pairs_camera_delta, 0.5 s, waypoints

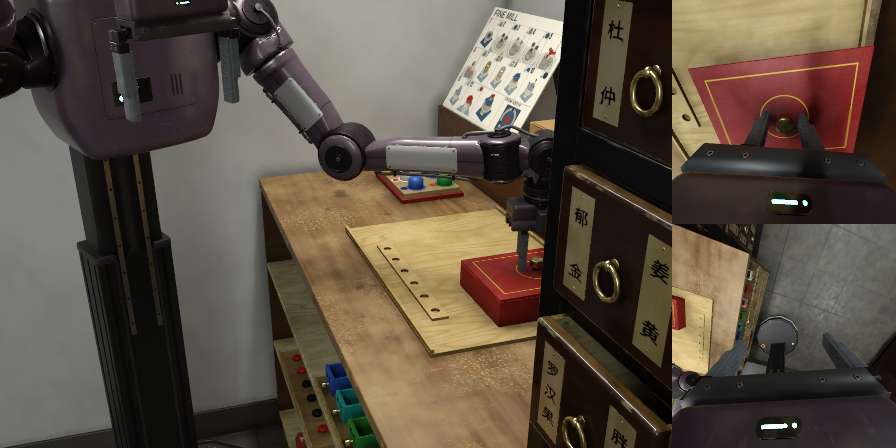R -170 -138 803, 3 92 39, -79 26 -56, 110. L 364 70 1302, 3 92 39, 100 -5 4, 40. Base. Camera 1521, -4 -92 -39

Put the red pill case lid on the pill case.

R: position x=+0 y=+0 z=+0 rotation rx=+0.0 ry=+0.0 rz=+0.1 | L: position x=+1 y=+0 z=+0 rotation rx=+0.0 ry=+0.1 rz=-0.3 grip=-27 | base forward=+0 left=+0 turn_left=+0.0
